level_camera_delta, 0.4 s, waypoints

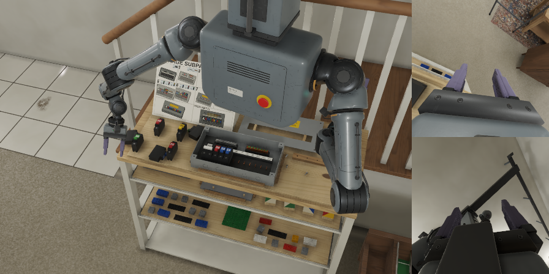R 473 989 1218, 18 -92 34, -18 31 93, 94. L -442 1495 1353, -16 85 -50, -98 -17 3, 58. Base. Camera 1625, -2 72 69, 100 3 0

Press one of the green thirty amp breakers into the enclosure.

L528501548526456507500
